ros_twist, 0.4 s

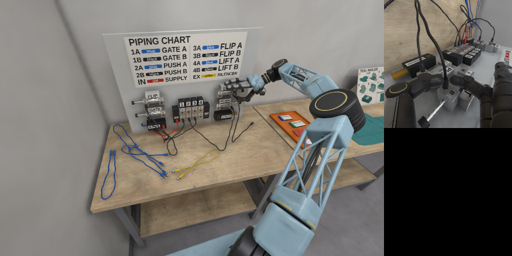R 807 -325 252, 25 75 -61, 6 61 79, 11, tips 0 -20 159, 30 106 172, 0 14 162, -30 94 176. Base. Head -16 40. Camera 23 179 749, 74 -21 -64, -28 -96 0

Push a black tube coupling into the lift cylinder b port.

twist: {linear: {x: -0.114, y: -0.038, z: 0.063}, angular: {x: -0.26, y: -0.01, z: -0.15}}
gripper: {position: 0.028}
thumb: {thumb_x: 0.000, thumb_y: -0.010, thumb_z: -0.002}
index: {index_x: 0.000, index_y: 0.045, index_z: -0.036}
middle: {middle_x: 0.000, middle_y: 0.019, middle_z: -0.002}
ring: {ring_x: 0.000, ring_y: 0.060, ring_z: -0.034}
cmd_vel: {linear: {x: 0.000, y: 0.000}, angular: {z: 0.000}}
head: {pan: 0.00, tilt: 0.00}
